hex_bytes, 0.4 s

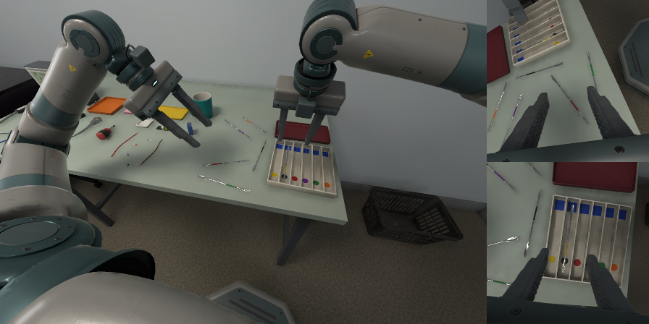R 138 309 379, 7 97 25, 97 0 -25, 60. L -114 295 381, 56 83 2, -36 27 -89, 61. Camera 461, 0 73 68, 100 0 0

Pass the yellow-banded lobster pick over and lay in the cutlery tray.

done
